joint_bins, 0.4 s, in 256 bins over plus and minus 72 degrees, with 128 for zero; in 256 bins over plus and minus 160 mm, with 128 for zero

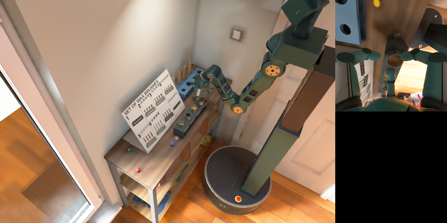R joints -10 9 135 -19 -106 -162, 413 27 121, 0 1 -100, -94 33 0, 48, tips 0 -33 136, 28 16 136, -28 16 136. Torso joints 690. Base. Camera 18 1042 1233, 34 -54 -77, -84 -54 1

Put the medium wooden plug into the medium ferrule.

162 130 114 129 139 132 83 128 128 128 128 128 128 128 128 128 128 128 128 128
